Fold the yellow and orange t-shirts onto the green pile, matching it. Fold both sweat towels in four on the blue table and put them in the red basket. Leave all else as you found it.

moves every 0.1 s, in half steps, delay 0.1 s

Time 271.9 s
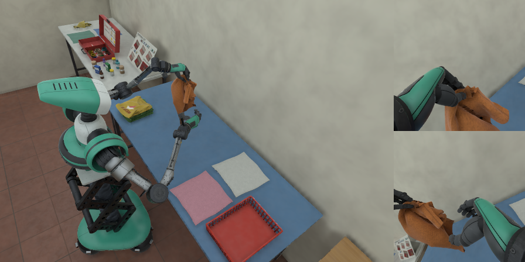C544 R506747543476518595597495525063t515508625i521586626m504586625r488586622l472588609e468775418 L498716585547587517418550472002t516465625i522447627m503448627r488452622l472451609e397747587

R492504523518510509500
R492504523518510509500
R494504523516510508500
R494502521515510506500
R496502515511506505500
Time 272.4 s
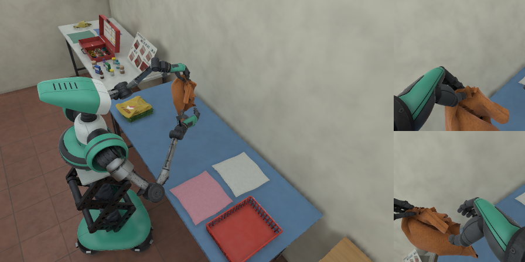C544 R505748549483504598598499517063t515508625i521586626m504586625r488586622l472588609e460788428 L498716585547587517418550472002t516464625i522447627m503448627r488452622l472451609e397747587

hold
hold
hold
hold
hold
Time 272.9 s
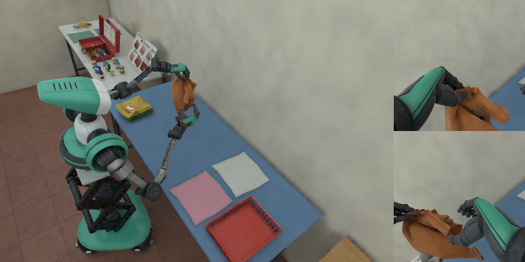C544 R505748550484500599599500516063t515508625i521586626m504586625r488586622l472588609e459789430 L498716585547587517418550472002t516464625i522447627m503448627r488452622l472451609e397747587

R498498499
R498498499
R498498499
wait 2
R502498507500496500500t500501500i500499500m500498500r500498500
R505498512500492500500t500506500i500494500m500493500r500493500l500494500
R507496514498490499500t500511500i500489500m500488500r500488500l500489500
R504498516498490499500t500511500i500489500m500493500r500490500l500490499
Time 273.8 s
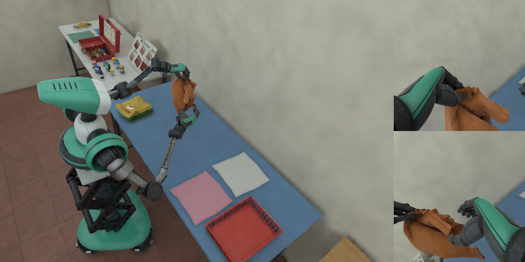C544 R505747552480500598598500520050t515514625i521579626m504579625r488579622l473581610e462787430 L498716585547587517418550472002t516464625i522447627m503448627r488452622l472451609e397747587

R504498518500490500500t500503500i500495500m500495500r500495500l500497499e528470497
R503498519500488500500t500503500i500498500r500498500l500498500e529468499
R503496521500488500500t500505499i500496499m500497499e529468501
R500498523500486500500t500502500i500499500m500499500e528468505
R498498524500486500500e528464505
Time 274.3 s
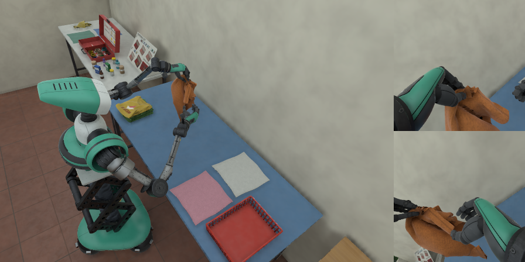C544 R505747557471500596596500529036t515522624i521572625m504573625r488574622l472576609e469779431 L498717585547587517418550472002t516464625i522447627m503448627r488452622l472451609e397747587

R500498525500488500500t500499500
R498498524498490499500
R495500526498494499500
R493498525
R491500527500498500500
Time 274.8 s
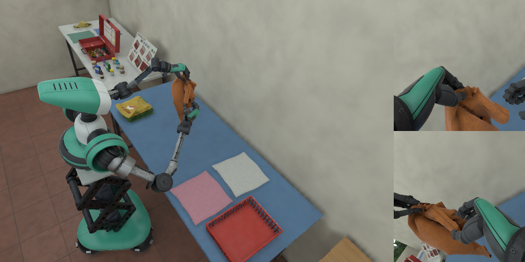C544 R505747563463500593593500537037t515521624i521573626m504573625r488574622l473576609e473774434 L498716585547587517418550472002t516464625i522447627m503448627r488452622l472451609e397747587

R489498526
R487498526
R488498524
R489500520
R493500513
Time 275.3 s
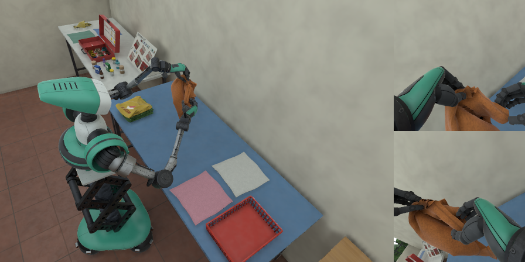C544 R502747570462500593593500538037t515521624i521573626m504573625r488574622l473576609e472776441 L498716585547587517418550472002t516464625i522447627m503448627r488452622l472451609e397747587

R497500505
hold
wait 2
R498502501t500503500i500496500m500497500r500497500l500498500
R498504501502502499500t500505500i500494500m500495500r500495500l500495500
Ri500494500m500495500r500495500
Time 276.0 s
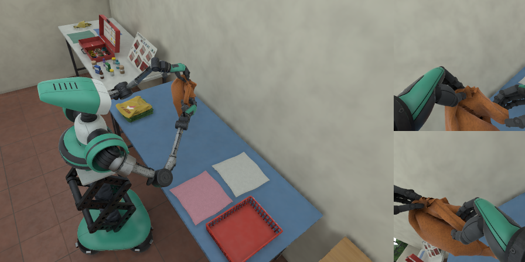C544 R501747571462500593593500538034t515522624i521571626m504571625r488572622l472575609e471777442 L498716585547587517418550472002t516464625i522447627m503448627r488452622l472451609e397747587

R498500499500500500500t500504500i500494500m500495500r500495500l500495500
Rt500504500i500494500m500495500r500495500l500495500
Rt500504500i500494500m500495500r500495500l500495500
Rt500504500i500494500m500495500r500495500l500495500
Rt500504500i500493500m500495500r500495500l500495500
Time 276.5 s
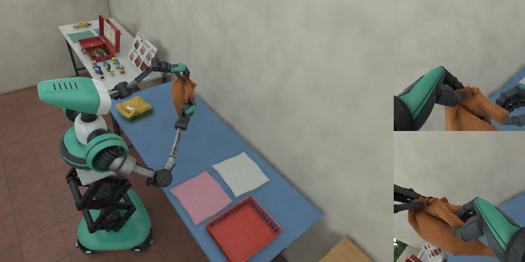C544 R501748571463500593593500537018t515529624i521561626m504563625r488564622l472566609e471777442 L498716585547587517418550472002t516464625i522447627m503448627r488452622l472451609e397747587

Rt500504500i500493500m500495500r500495500l500495500
R500498500t500504500i500493500m500494500r500494500l500494500
Rt500505500i500493499m500494500r500494500l500494500
Rt500505500i500493498m500494500r500494500l500494500
Rt500505500m500494500r500494500l500494500
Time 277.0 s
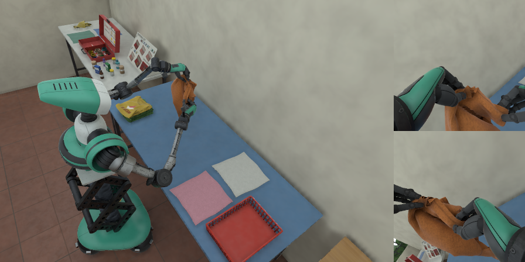C544 R501747571463500593593500537003t515535625i521551626m504554626r488555622l472557609e471777442 L498716585547587517418550472002t516464625i522447627m503448627r488452622l472451609e397747587

Rt500506500m500494500r500494500l501494500
Rt500507499m500495499r500495499l501495500
Rt500505499i499498500m500498499
Rt502520493i498490496m501494497
Rt504534485i497481492m501490495
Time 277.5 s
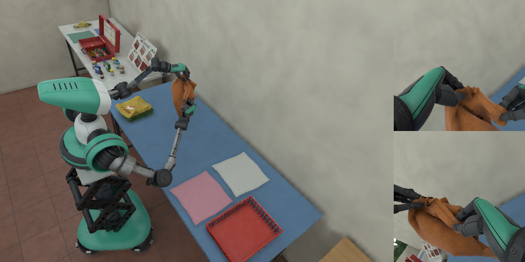C544 R501747571463500593593500537000t515536626i522551626m504549626r488547621l473550610e471777442 L498716585547587517418550472002t516464625i522447627m503448627r488452622l472451609e397747587

Rt506543476i497476488m501487493
Rt506544476
R500500500m501488493
hold
Rt506543476
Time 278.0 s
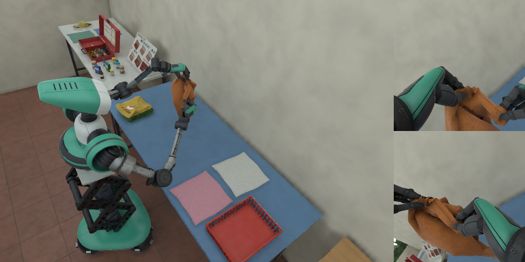C544 R501748571463500593593500537000t515538625i522550626m505548626r488547621l473549610e471777442 L498716585547587517418550472002t516464625i522447627m503448627r488452622l472451609e397747587

R500496500
R503484497496500499500 L498500501498500501500
R504472493493500496500 L495500503497500505500
R507464489491498496500 L495500505498500506500
R507464489491498496500 L495500503498500506500
R509462490491498496500 L495502505498500508500
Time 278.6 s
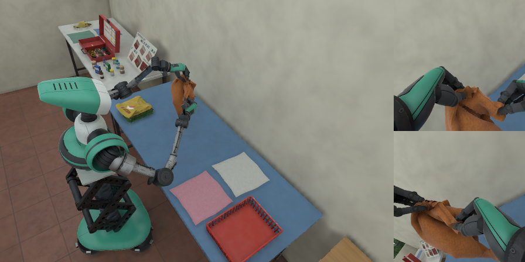C544 R502741570462506592592499538000t515538625i522550626m505548626r488547621l473549610e475772441 L498717586544589515416547471002t516464625i522447627m503448627r488452622l472451609e398746587

R506460491489498495500 L495502505498500508500
R508458492489498495500 L494502507498500508500
R506456491487498494500 L494502507496500507500
R509454490487500494500e518454501 L494502507496500509500
R509450490487500494500 L492502506497500510500
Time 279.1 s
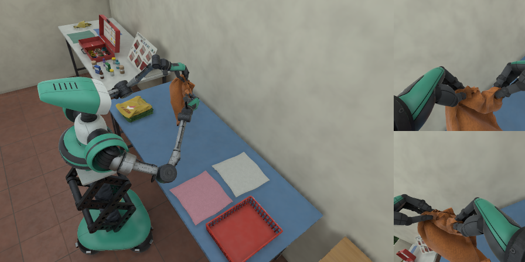C544 R504731568461517591592499539000t515538625i522550626m505548626r488547621l473549610e479762441 L496718588537592512413539470002t516465625i522447627m503448627r488452622l472451609e398744587

R509450490487498494500 L492502506497500510500
R507450489487498494500 L492504506498500508500
R506448491487498494500 L494504507498500508500
R506446491487500494500 L494504509497500510500
R506448491487500494500 L494502507496500509500
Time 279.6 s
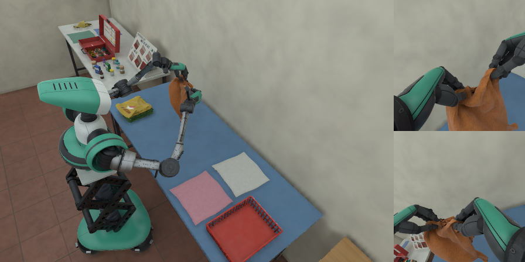C544 R506720565461528588591500541000t515538625i522550626m505548626r488547621l473549610e482751444 L494719589531594511411533469002t517465625i522447627m503448627r488452622l472451609e398741587

R504450491485500494500 L492502506496500509500
R504452493487500494500 L492502506497500510500
R504452493487500494500 L494502507498500508500
R504456493489500495500 L494504507498500508500
R506456493489500495500 L494504507498500508500
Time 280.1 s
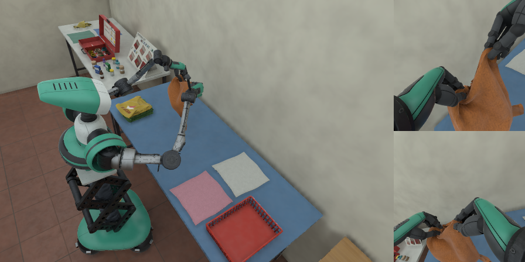C544 R507708563462540584591500541000t515538625i522550626m505548626r488547621l473549610e484741448 L493720591524597508409525468002t517464625i522447627m503448627r488452622l472451609e399739587

R506458493491502496500 L494502507498500508500
R504458493491502496500 L494504507498500508500
R504458491491500494500 L494506507498500508500
R504460493491500494500 L494506507498500506500
R504472493 Lt502460477
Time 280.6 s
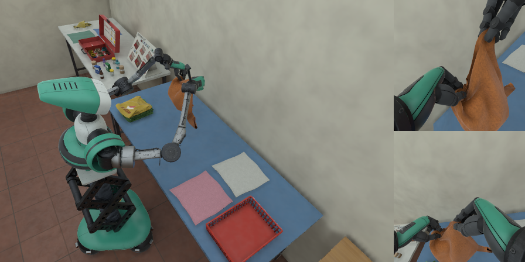C544 R508699562464550579591500541000t515538625i522550626m505548626r488547621l473549610e483732453 L491720591518598505407519468000t520461624i522444627m503448627r488453622l472451609e400737586

hold
R504492493 Lt500462478
hold
hold
hold
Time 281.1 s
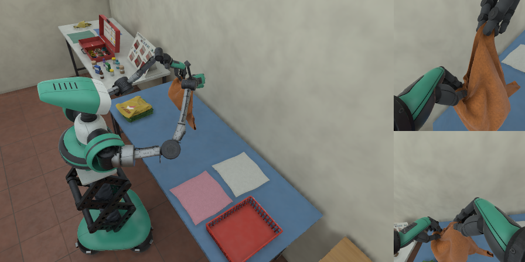C544 R508698562465551579591500541000t515538625i522550626m505548626r488547621l473549610e483731453 L491720591518598505407518468000t522460624i522443627m503448627r488453621l472451609e400737586

hold
hold
hold
hold
hold
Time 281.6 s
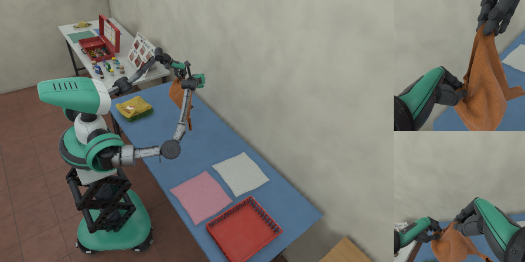C544 R508698562465551579591500541000t515538625i522550626m505548626r488547621l473549610e483731453 L491720592518598505407518468000t522460624i522443627m503449627r488453621l472451609e400737586

hold
hold
hold
hold
hold
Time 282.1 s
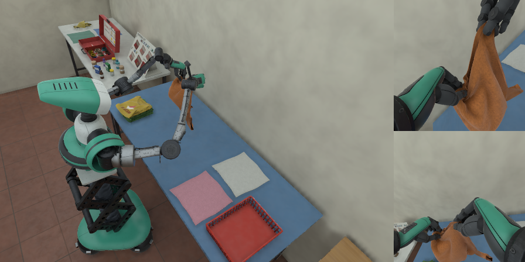C544 R508698562465551579591500541000t515538625i522550626m505548626r488547621l473549610e483731453 L491720592518598505407518468000t522460624i522443627m503449627r488453621l472451609e400737586

hold
hold
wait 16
L500498500500500500500
hold
hold
